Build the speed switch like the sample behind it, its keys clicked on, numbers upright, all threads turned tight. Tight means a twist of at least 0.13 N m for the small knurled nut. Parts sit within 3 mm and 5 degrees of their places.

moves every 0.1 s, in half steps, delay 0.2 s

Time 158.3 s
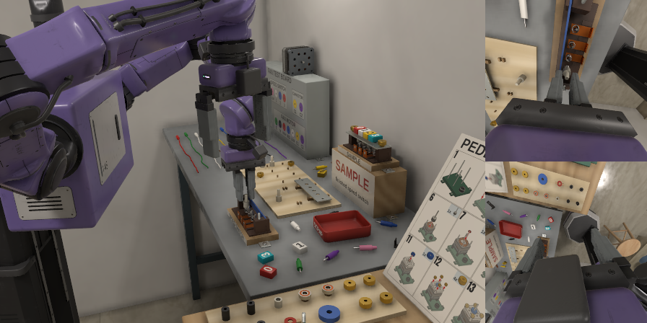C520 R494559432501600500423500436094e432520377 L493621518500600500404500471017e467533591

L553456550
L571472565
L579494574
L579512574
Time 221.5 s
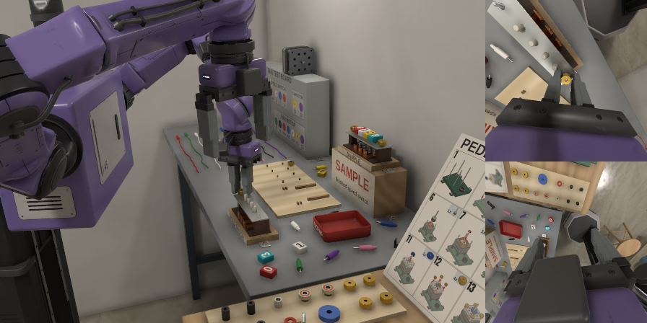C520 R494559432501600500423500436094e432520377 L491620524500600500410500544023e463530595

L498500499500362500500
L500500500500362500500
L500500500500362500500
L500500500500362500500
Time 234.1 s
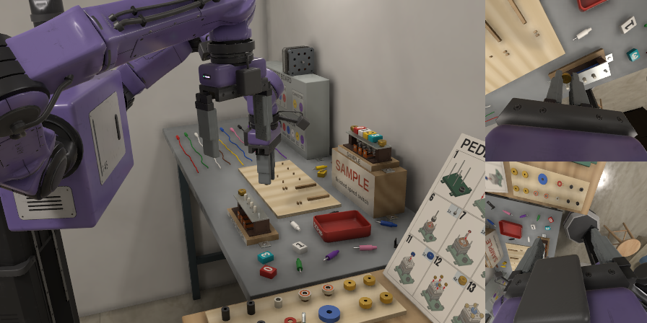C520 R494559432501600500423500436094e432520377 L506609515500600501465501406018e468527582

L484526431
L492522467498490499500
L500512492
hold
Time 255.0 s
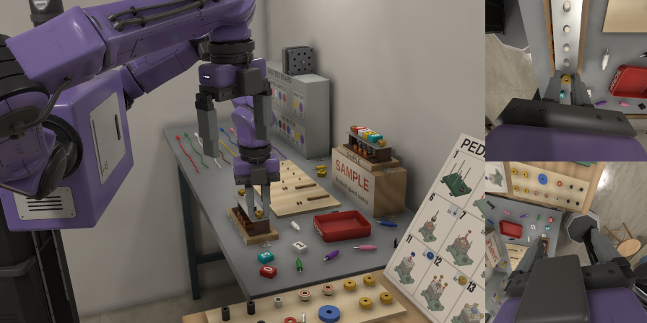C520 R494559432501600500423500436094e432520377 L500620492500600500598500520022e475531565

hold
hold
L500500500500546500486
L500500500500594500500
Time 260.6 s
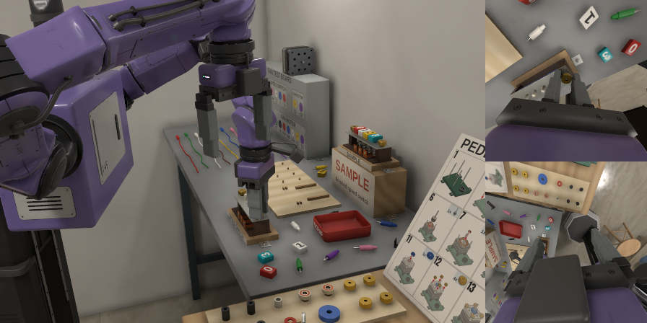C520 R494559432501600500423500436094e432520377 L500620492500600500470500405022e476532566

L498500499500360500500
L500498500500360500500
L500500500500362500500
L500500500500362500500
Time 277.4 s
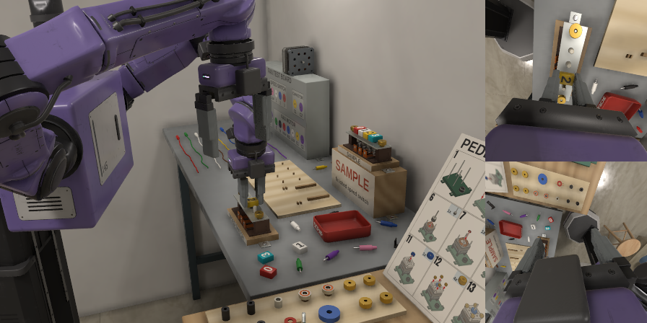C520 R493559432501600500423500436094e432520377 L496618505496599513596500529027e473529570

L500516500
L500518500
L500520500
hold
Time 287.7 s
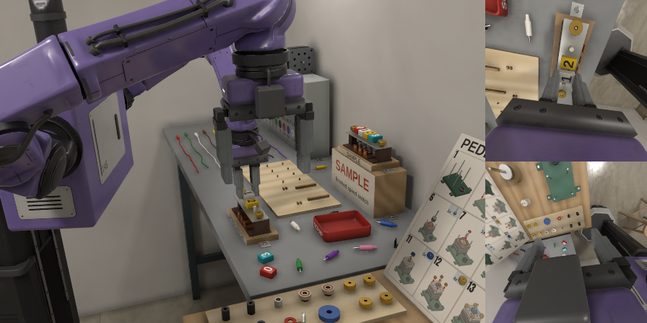C520 R503559401500600500402500478094e428527372 L494616511501600500404500471027e469531586

hold
L499506502
L498492501
R504500501 L498490499
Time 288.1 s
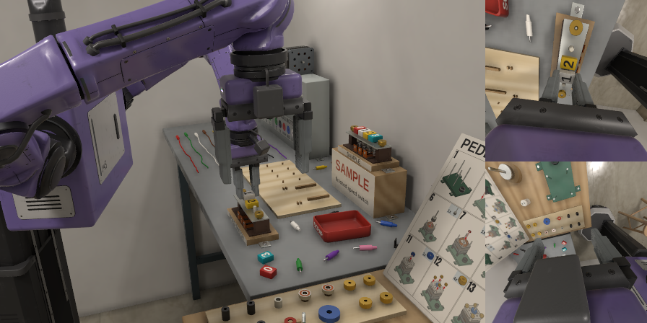C520 R503559401500600500402500478094e428527372 L494616511502600500404501471027e469531586

L500490500
hold
hold
hold
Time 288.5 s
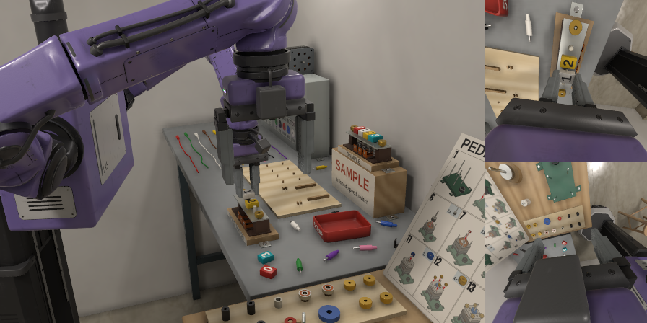C520 R503559401500600500402500478094e428527372 L494615511500600500404500471027e469531586

hold
hold
hold
L500506500
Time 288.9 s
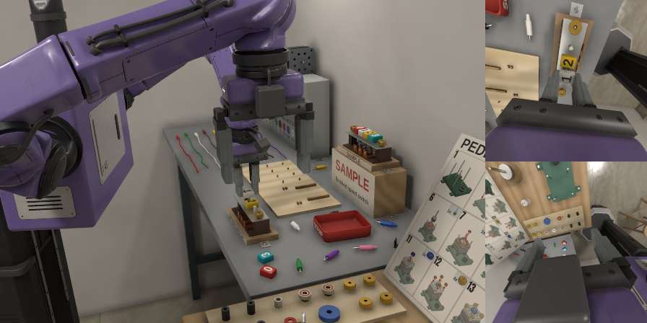C520 R503559401500600500402500478094e428527372 L494615511500600500404500471027e469531586

L502512501
L502520501
L502522501
L500518500
hold
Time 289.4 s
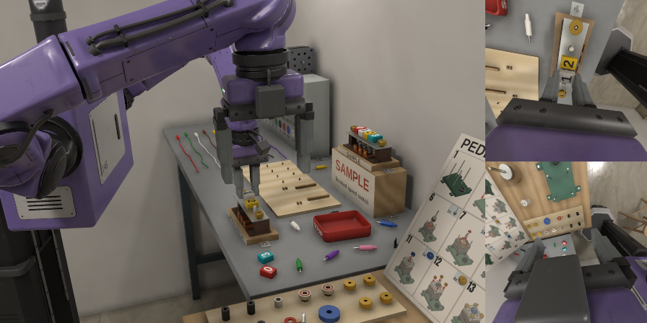C520 R503559401500600500402500478094e428527372 L494617512500600500404500471027e469531586

hold
hold
L499512502
L499518502
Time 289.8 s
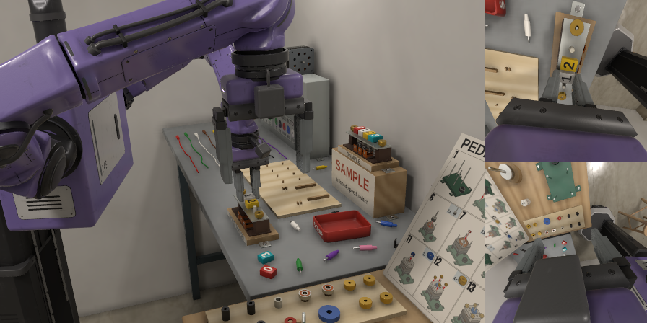C520 R503559401500600500402500478094e428527372 L495618511501600500404501471027e469532586

L499520502
L500520500
L500522500
hold
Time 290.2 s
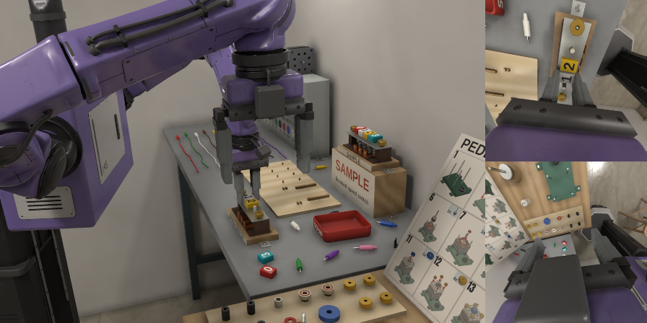C520 R503559401500600500402500478094e428527372 L495619511501600500404501471027e470533586

hold
L499516502
L499510502
L499504502
L499498502
hold
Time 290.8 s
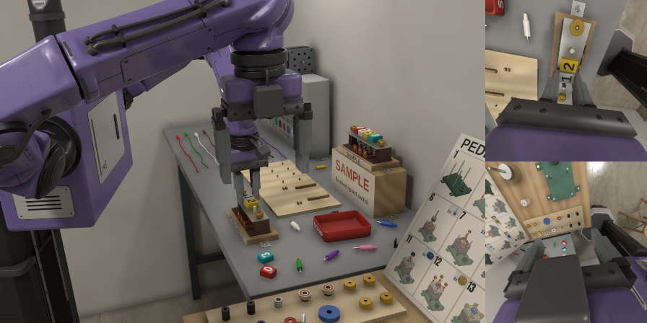C520 R503559401500600500402500478094e428527372 L494619511501600500404501471027e470533586

L500498500
hold
hold
hold
L500498500500500500511
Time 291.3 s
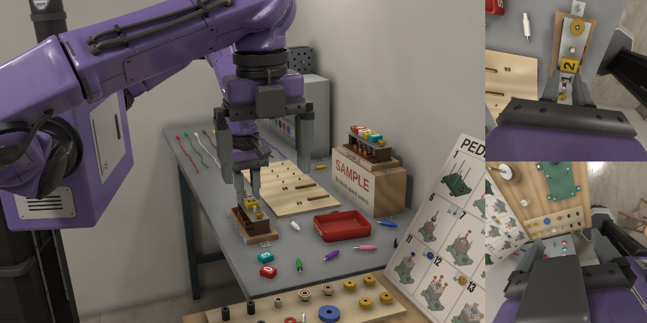C520 R503559401500600500402500478094e428527372 L495619512500600500404500471027e470532585

hold
hold
hold
L500492500
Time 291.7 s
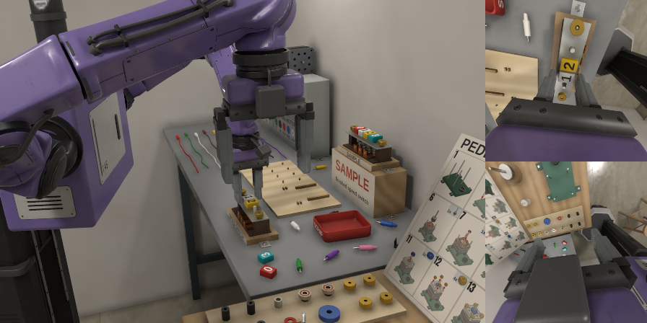C520 R503559401500600500402500478094e428527372 L495619512500600500404500471038e470532585

L500476500
L500468500500476500500
L499474502500432500500
L500486500500390500500
L500494500499368502500
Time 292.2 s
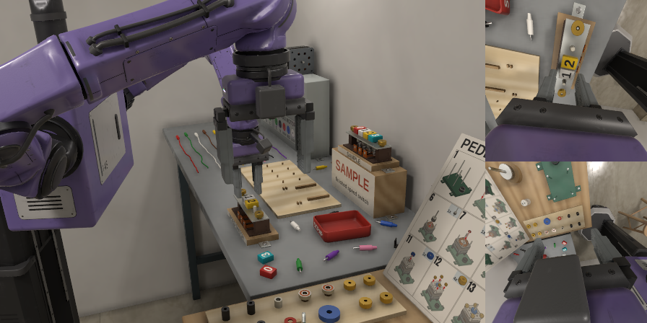C520 R503559401500600500402500478094e428527372 L495615512500600500407500464038e469531586

L500496500499362502500e498496499
L500496500500360500500
L498496499500362500500
L498496501500362500500
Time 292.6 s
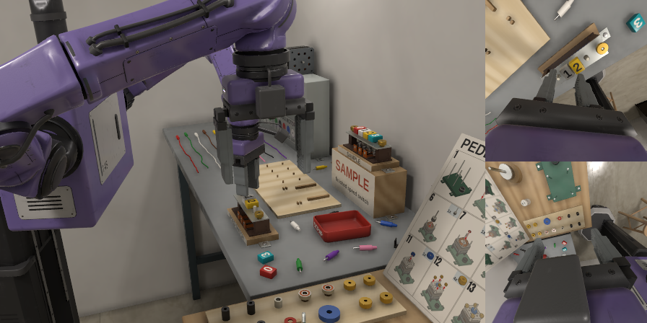C520 R503559401500600500402500478094e428527372 L495613512500600500458500409038e468531586

L501494490500382500500
L505490468500420500500
L509488436500454500500
L513490408500468500500
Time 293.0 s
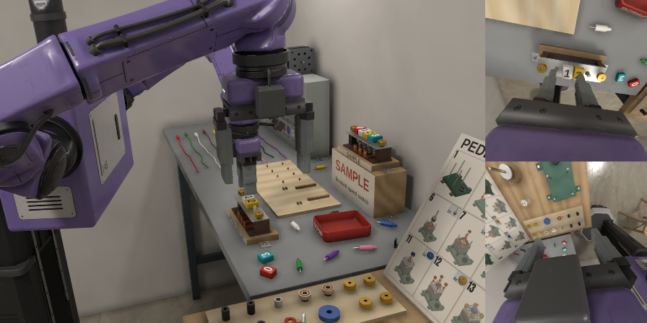C520 R503559401500600500402500478094e428527372 L495613511500600500533500406038e468530586

L515494390500468500500
L516498380500466500500
L517500378500466500500
L517500378498466499500
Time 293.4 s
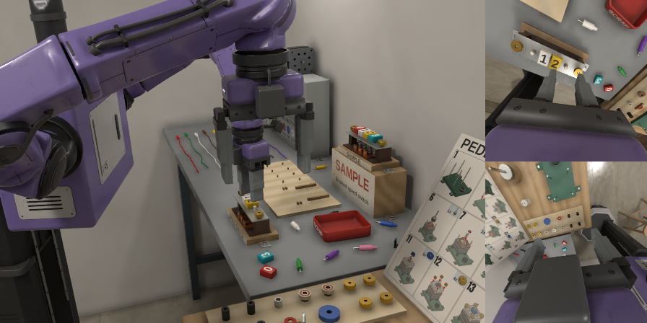C520 R503559401500600500402500478094e428527372 L497611498500600500551500414038e473530574

L517502378498466499500
L517510378498466499500
L515526386498466499500
L514546396499470498500
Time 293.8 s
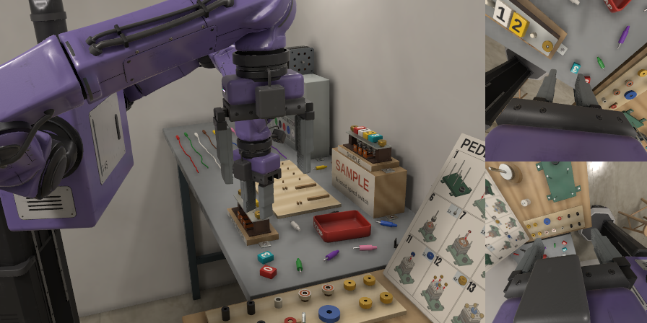C520 R503559401500600500402500478094e428527372 L500611474499600500570501428038e477533554

L511560420499476498500
L507564450
L504550476498494499500
L504530493
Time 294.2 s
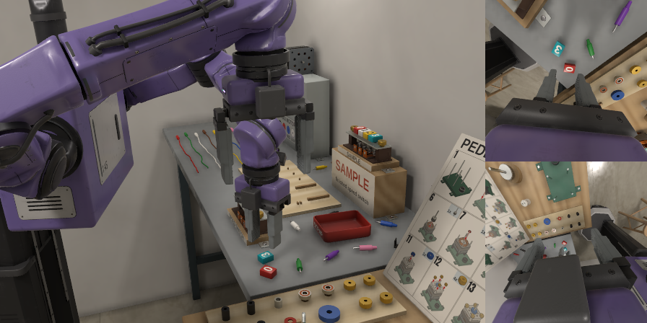C520 R503559401500600500402500478094e428527372 L502619457500600501581501442038e477541535

hold
hold
hold
hold
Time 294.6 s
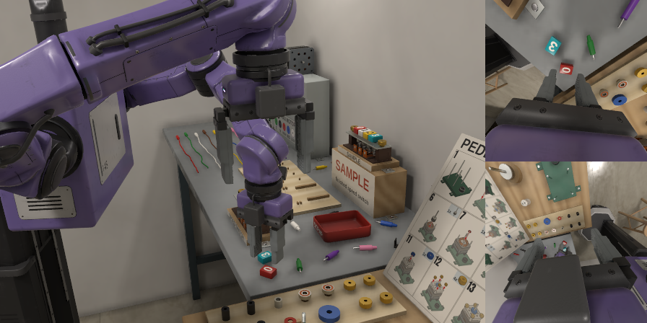C520 R503559401500600500402500478094e428527372 L503624455500600500582500443038e477546532

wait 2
L498520501500500500504
L498540501
L498552501
L500546500
L500530500
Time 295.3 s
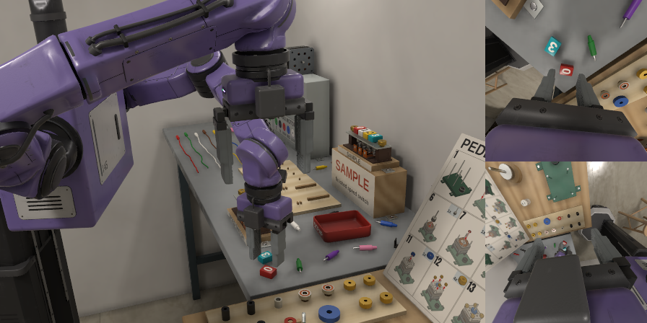C520 R503559401500600500402500478094e428527372 L503627455500600500582500443042e477548532

hold
hold
hold
L500500500500500500476
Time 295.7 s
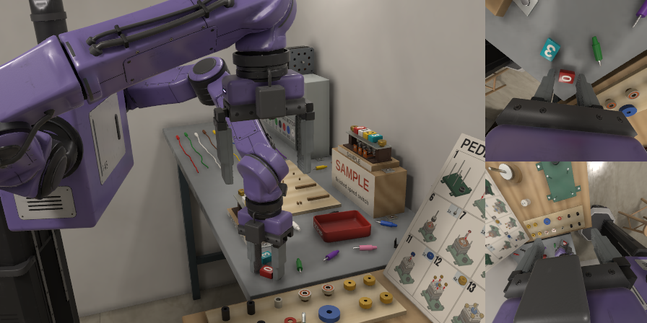C520 R503559401500600500402500478094e428527372 L503633455500600500582500443042e477551531

hold
hold
hold
L500496500
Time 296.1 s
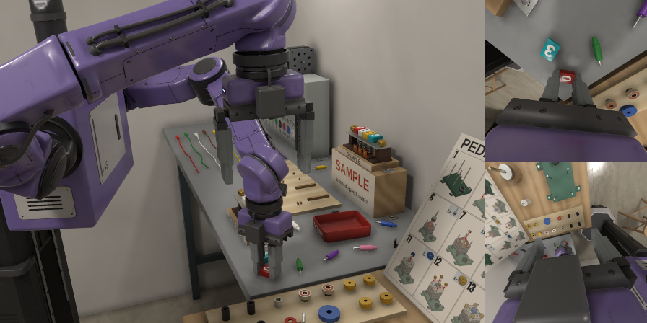C520 R503559401500600500402500478094e428527372 L503633455500600500582500443027e477551531

L500474500
L500454500500508500500
L499454502500546500500
L498472501501592498500
L499488502500624500500
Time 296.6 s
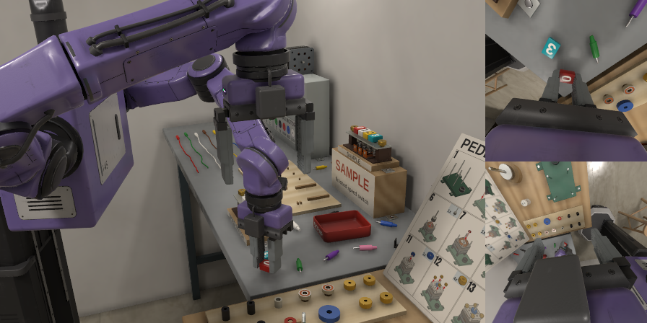C520 R503559401500600500402500478094e428527372 L503628455500600500580500441027e477549531

L500494500500636500500e497490497
L502494501500638500500
L500494500501638498500
L498494499500638500500
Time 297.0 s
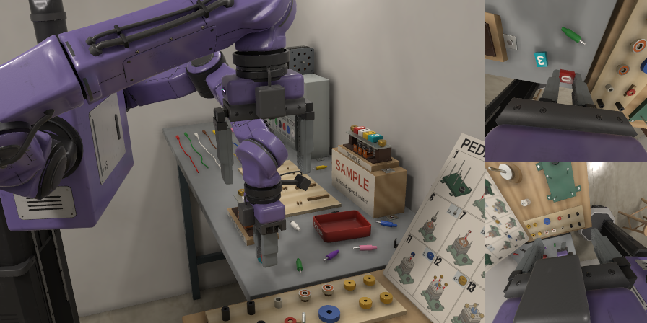C520 R503559401500600500402500478094e428527372 L503626455500600500522500402027e477547532

L499490502500630500500
L498472506500594500500
L498448514500552500500
L493428540500524500500
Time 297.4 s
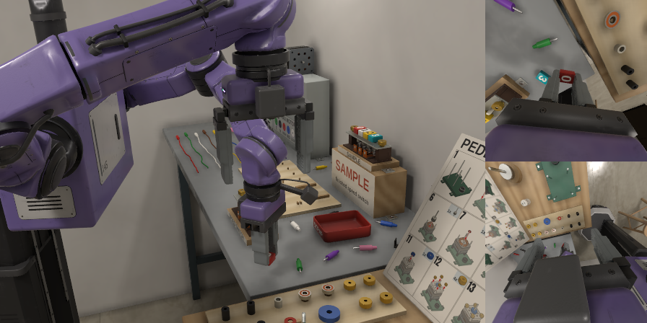C520 R503559401500600500402500478094e428527372 L503624455500600500445500417027e476546531

L489424570500520500500
L485440602500526500500
L482460619499530502500
L481480630501532502500
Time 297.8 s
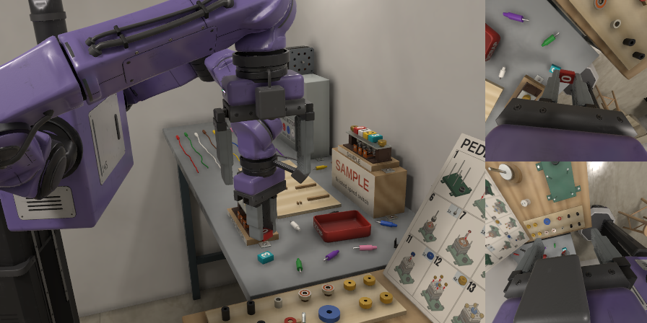C520 R503559401500600500402500478094e428527372 L501613463501600500430500429027e477539539

L481492632501532502500
L481500632502534501500
L479502631502534501500e470480618
L481504632502534501500
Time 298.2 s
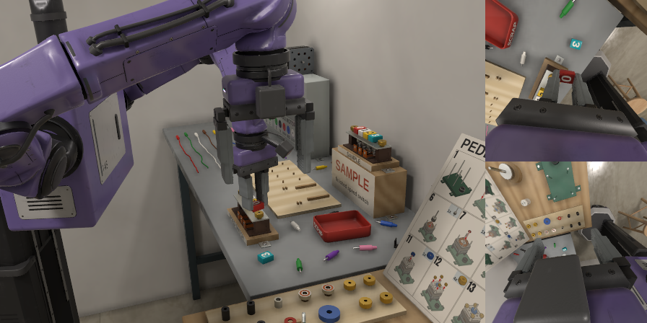C520 R503559401500600500402500478094e428527372 L498609485500600499417500444027e476532560

L479506631501532502500
L482516618501528502500
L484526597502524501500
L489528561502516501500
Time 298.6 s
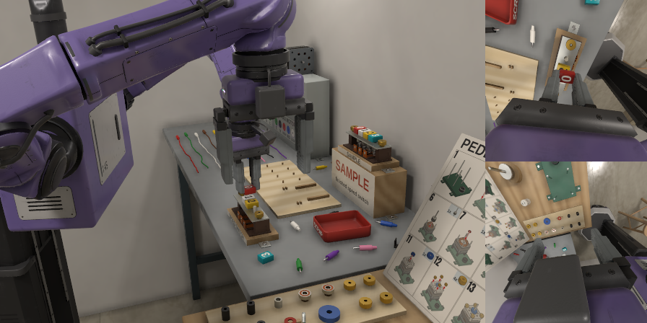C520 R503559401500600500402500478094e428527372 L494610507500600499407500462027e470530581

L496524530
hold
hold
hold
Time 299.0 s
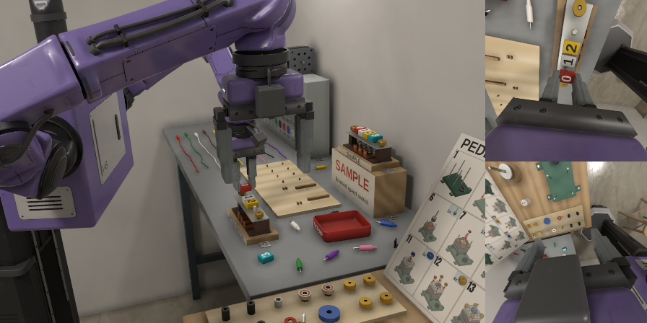C520 R503559401500600500402500478094e428527372 L493614517500600500404500471027e465531592

hold
hold
hold
hold
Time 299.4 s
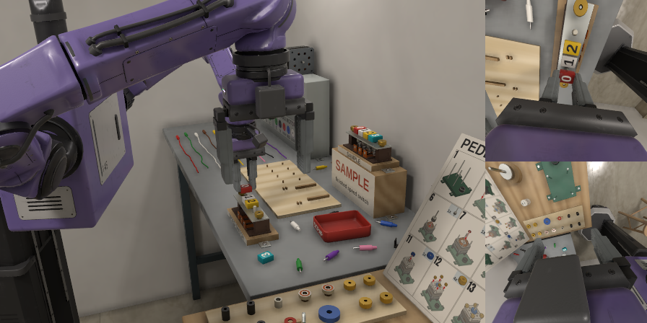C520 R503559401500600500402500478094e428527372 L493614517500600500404500471027e466531592

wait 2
L498504501
L498508499
L498512499
L500514500
L500518500
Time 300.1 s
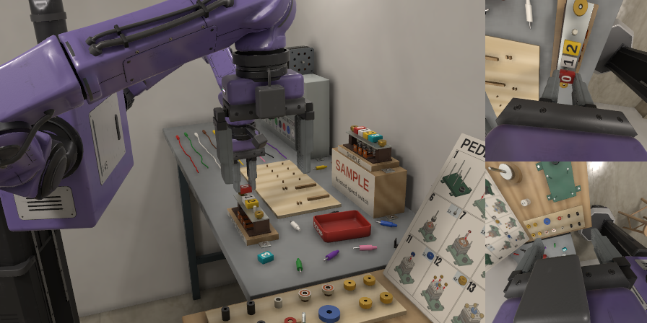C520 R503559401500600500402500478094e428527372 L493615517500600500404500471027e466532592

L500520500
L500516500
hold
hold
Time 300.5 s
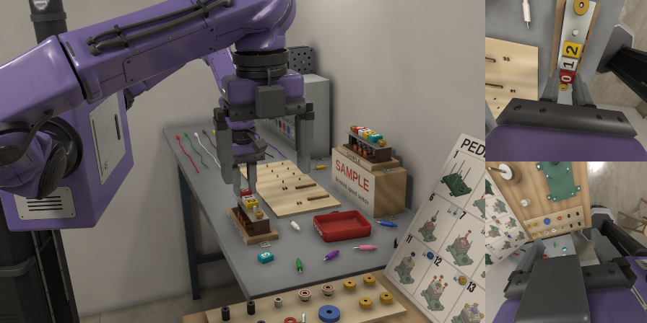C520 R503559401500600500402500478094e428527372 L493618517500600500404500471027e466533591

hold
L499514502
L498520501
L498520499
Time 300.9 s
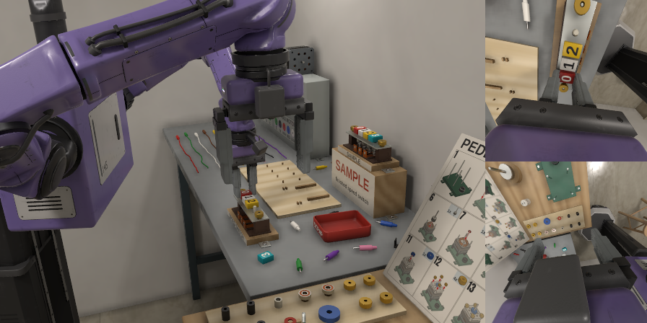C520 R503559401500600500402500478094e428527372 L493618517500600500404500470027e467533591

hold
hold
hold
L499508502
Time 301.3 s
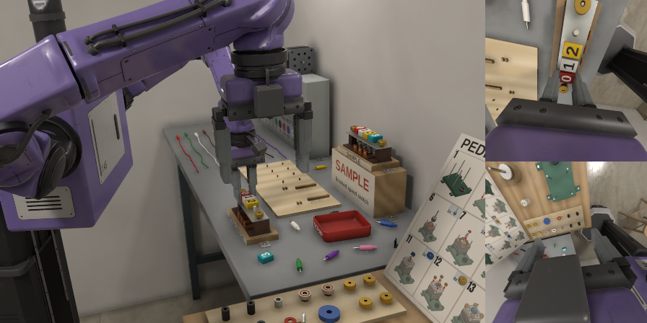C520 R503559401500600500402500478094e428527372 L493619517501600500404501470027e467533591

L499498502
L499496502
hold
hold
hold
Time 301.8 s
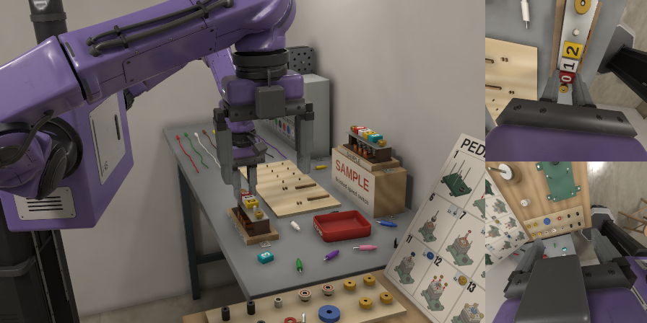C520 R503559401500600500402500478094e428527372 L493619517500600500404500471027e467533591

L498498499500502500511
hold
hold
hold
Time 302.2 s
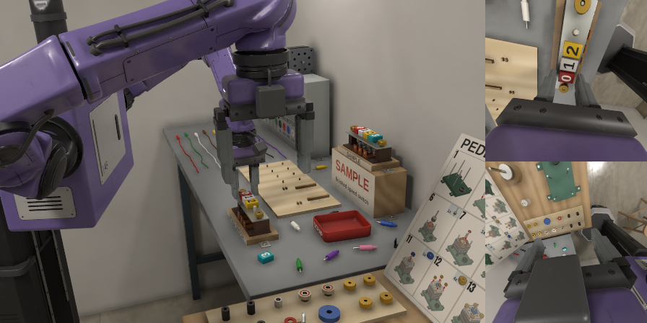C520 R503559401500600500402500478094e428527372 L493619517500600500404500471037e467533591

L500494500
L500484500
L504472485500496500500
L510462457500492500500
L514464425500488500500
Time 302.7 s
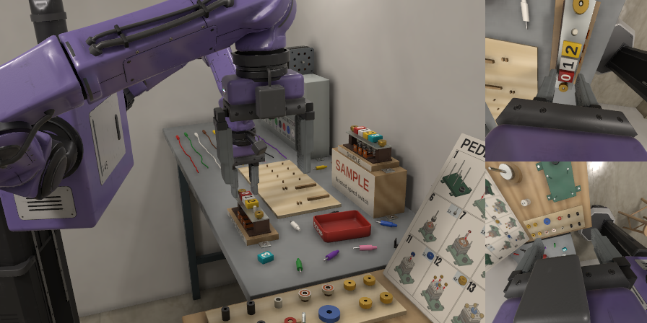C520 R503559401500600500402500478094e428527372 L492618517500600500404500471038e466533592

L519472399500486500500
L521486385500484500500
L522494380500484500500
L522502380498482499500
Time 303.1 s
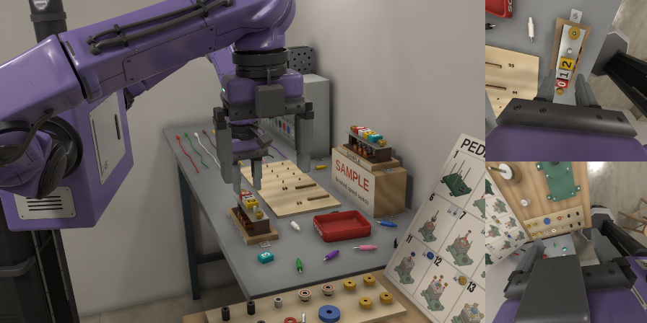C520 R503559402500600500402500478094e428527372 L494612509500600500406500467038e470530583

L522510380498482499500
L520526387498484499500
L520546398499486498500
L515560421499488498500
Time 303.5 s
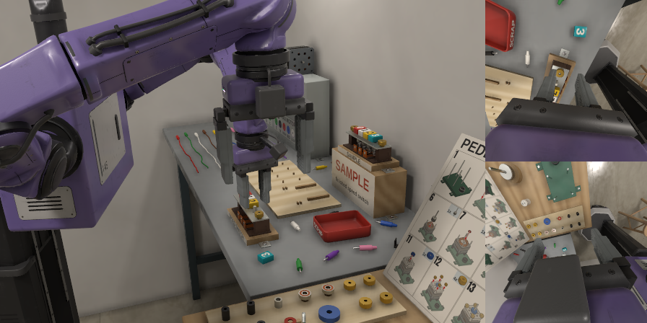C520 R503559401500600500402500478094e428527372 L499611486499600500410500456038e476532563

L511566451
L506552477
hold
L500510500
